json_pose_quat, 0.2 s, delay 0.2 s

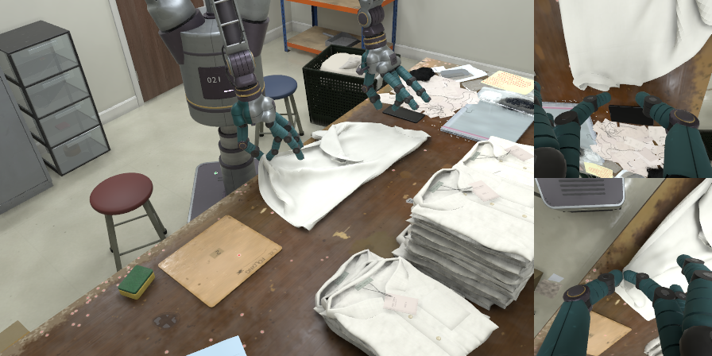R 537 170 868, 2 11 -99, 5 99 12, 0, tips 0 -15 232, 37 124 232, 0 12 235, -37 124 232. L 257 658 863, 20 17 -97, -74 -62 -26, 53, tips 0 42 232, 37 -164 207, 0 -39 235, -37 -164 207. Camera 1999 247 1851, -80 -4 -60, 2 99 -10
{"right": {"position": [0.537, 0.170, 0.868], "rotation": [0.008, 0.024, 0.998, 0.057], "gripper": 0.000, "thumb": [0.000, -0.015, 0.232], "index": [0.037, 0.124, 0.232], "middle": [0.000, 0.012, 0.235], "ring": [-0.037, 0.124, 0.232]}, "left": {"position": [0.257, 0.658, 0.863], "rotation": [0.119, -0.897, 0.422, -0.056], "gripper": 0.053, "thumb": [0.000, 0.042, 0.232], "index": [0.037, -0.164, 0.207], "middle": [0.000, -0.039, 0.235], "ring": [-0.037, -0.164, 0.207]}}

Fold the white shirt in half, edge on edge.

{"right": {"position": [0.536, 0.175, 0.849], "rotation": [0.008, 0.015, 0.999, 0.044], "thumb": [0.000, 0.008, 0.221], "middle": [0.000, -0.024, 0.217]}, "left": {"thumb": [0.000, 0.043, 0.232], "index": [0.037, -0.163, 0.206], "ring": [-0.037, -0.165, 0.206]}}
